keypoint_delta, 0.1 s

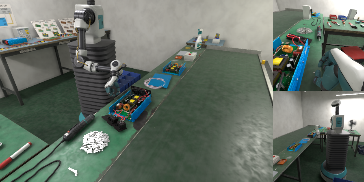R -136 532 893, 35 84 -42, -69 -7 -72, 2, tips 17 35 107, 18 59 108, 7 44 74, -10 41 66, -22 39 60. Base. Camera 556, 0 48 88, 100 0 0

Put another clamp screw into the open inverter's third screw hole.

R499508499505499504500499497t500500500i500500500m500500500r500500499l500500500 B500500500
